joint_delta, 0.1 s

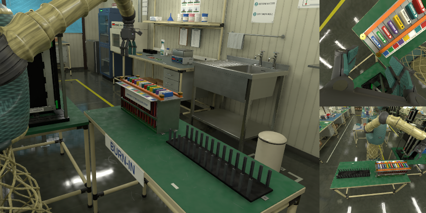R joints 124 -7 47 61 -36 -74 114, 849 199 352, 0 0 -100, -92 -39 0, 80. Torso joints 671. Base. Camera -85 -1080 538, 65 69 -32, 73 -68 4

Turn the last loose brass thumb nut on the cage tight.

R503504507508495500482500 B500500500
